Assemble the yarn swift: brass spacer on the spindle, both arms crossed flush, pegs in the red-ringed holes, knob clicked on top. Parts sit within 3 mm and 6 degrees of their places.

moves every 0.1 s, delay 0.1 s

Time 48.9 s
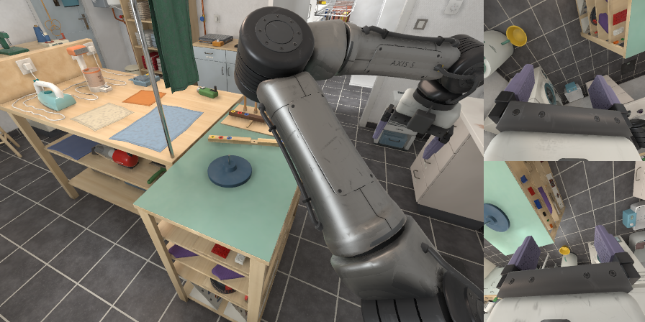C540 R589576355498599514581510442094e509525337 L416575266503598519582487556094e414551179 E434540

hold
R500498500 L500498500
R500493500e500493500 L500493500e500493500
R500486500e500485500 L500486500e500486500
R500480500e500479500 L500479500e500479500
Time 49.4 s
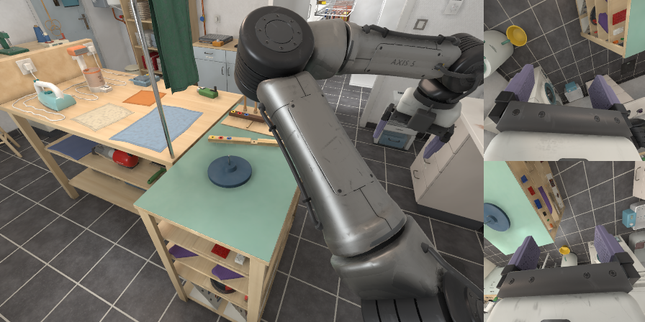C540 R589574355498599514581510442094e509523337 L416573267503598519582487556094e414549179 E434540

R500475500e500478500 L500475500e500477500
R500473500e500477499 L500473500e501476501
R500476500e500478499 L500476500e500478501
R500479500e500479500 L500479500e500479500
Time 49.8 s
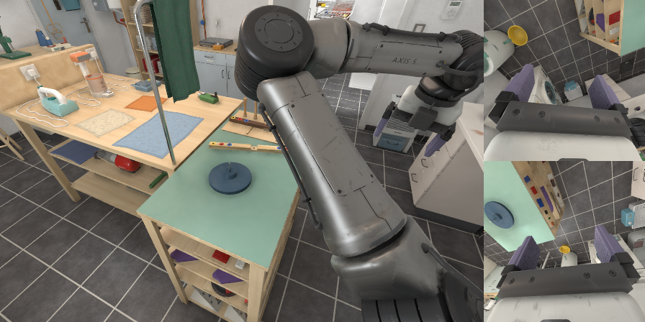C541 R590573355498599514580510441094e510523338 L416572269503598519582487555094e414549181 E434540

R500480500e500479501 L500480500e500479500
R500478500e500478500 L500478500e500478500
R500478500e500478500 L500479500e500478500
R500478500e500478500 L500478500e500478500
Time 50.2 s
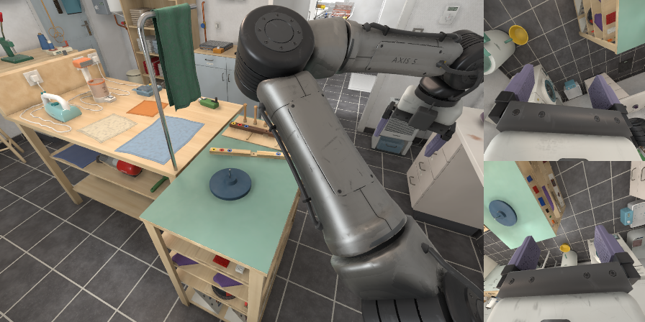C540 R590573355498599514580510441094e509524337 L416572268503598519582487555094e413550181 E434540

R500479500e500479500 L500479500e500478500
R500480500e500479500 L500479500e500479500
R500480500e500479500 L500479500e500479500
R500482500e500479501 L500482500e499480500
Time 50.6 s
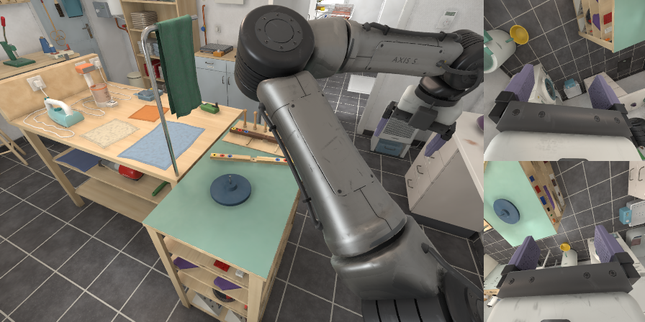C541 R593575358498599514581510442094e513525339 L420574269503598519581487557094e419551182 E434540

R500487500e500483502 L500488500e499484499
Re500491501 L500495500
hold
hold
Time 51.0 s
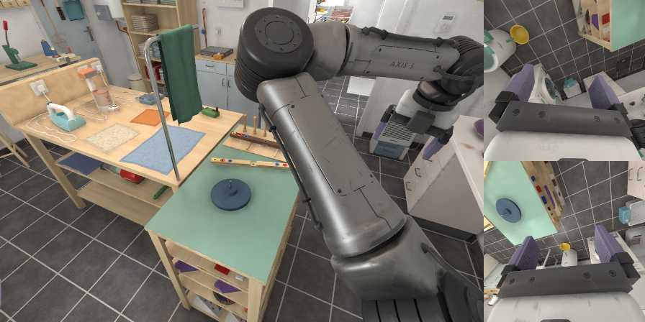C541 R590577356498599514581510442094e510526338 L417576268503598519582487556094e414552181 E434540

hold
hold
hold
B500498500
B500494500
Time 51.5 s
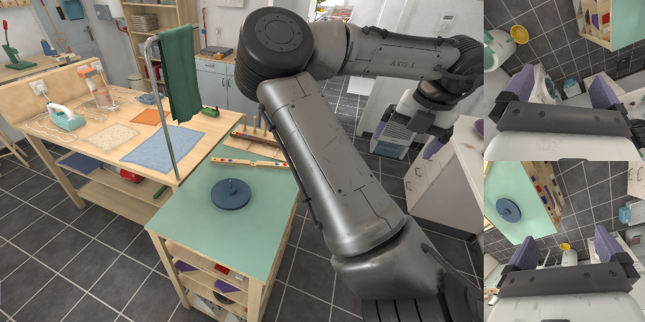C540 R593575354498599514580510441094e513524338 L419573269503598519583487555094e415549182 E434540

B500489500
B500484500
B500479500
B500474500
